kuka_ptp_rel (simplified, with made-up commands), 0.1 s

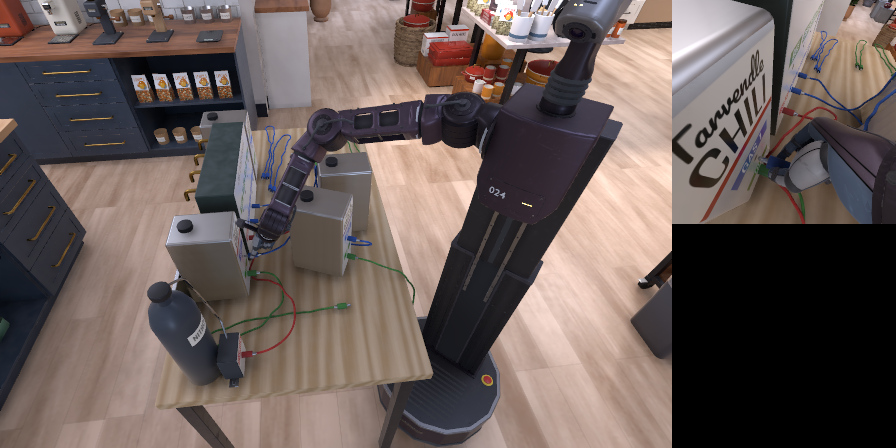R joints 65 68 -109 70 -119 55 -4, 413 -557 998, 51 -13 -85, -72 -61 -33, 4, tips 14 28 104, 14 51 106, 5 38 52, -8 36 47, -18 35 43. Torso joints 911. Base. Camera 804 69 1830, -55 -44 -71, -62 78 0

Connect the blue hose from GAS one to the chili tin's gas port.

PTP_REL {A1 -0.02, A2 -0.14, A3 -0.06, A4 0.07, A5 -0.62, A6 0.01, A7 0.64}
GRIP(0.0)
